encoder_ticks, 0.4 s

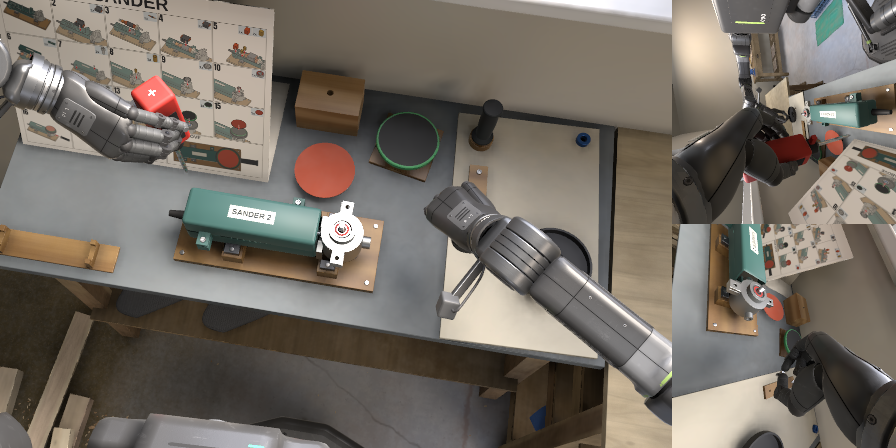R joints 94 62 -90 119 71 -55 6, 479 -204 122, 21 -17 -96, 62 78 0, 0, tips 18 35 106, 19 54 108, 6 44 69, -10 41 61, -21 40 55. L joints 105 60 -84 89 143 -75 -121, 496 207 283, 53 -49 -69, 69 72 2, 35, tips 16 -22 124, 21 -72 125, 3 -72 125, -12 -71 121, -27 -88 110. Torso joints 257. Base. Camera 72 -94 1143, 36 5 -93, 16 -99 0
3119,2756,1024,3400,2856,1428,2118,0,18,35,106,19,54,108,6,44,69,-10,41,61,-21,40,55,3241,2734,1088,3059,3675,1194,669,35,16,-22,124,21,-72,125,3,-72,125,-12,-71,121,-27,-88,110,257,0,0,2048

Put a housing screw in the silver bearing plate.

3120,2696,1021,3471,2901,1451,2045,0,18,38,105,19,52,107,6,44,69,-10,41,61,-20,40,56,3244,2734,1089,3060,3676,1193,672,21,17,-64,107,20,-48,118,4,-60,121,-12,-66,120,-27,-88,110,256,0,0,2048
